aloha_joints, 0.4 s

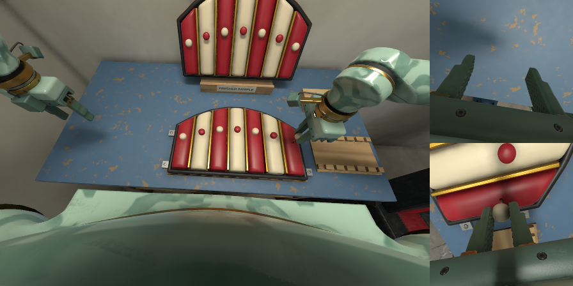R joints 107 63 -107 136 -125 96 -45, 365 -244 87, 0 0 -100, 100 -1 0, 21. L joints 83 89 -74 123 124 -108 68, 376 419 126, 0 0 -100, 0 -100 0, 68. Torso joints 267. Base. Head 3 66. Camera 155 3 472, 41 2 -91, 5 -100 0
[1.454, 1.560, -1.285, 2.145, 2.162, -1.889, 1.185, 0.62, 1.870, 1.093, -1.874, 2.366, -2.184, 1.668, -0.794, 0.20, 0.267, 0.000, 0.000, 0.000, 0.052, 1.150]

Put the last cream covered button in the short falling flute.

[1.454, 1.561, -1.285, 2.145, 2.162, -1.888, 1.185, 0.62, 1.796, 1.082, -1.904, 2.344, -2.250, 1.607, -0.761, 0.00, 0.267, 0.000, 0.000, 0.000, 0.053, 1.150]
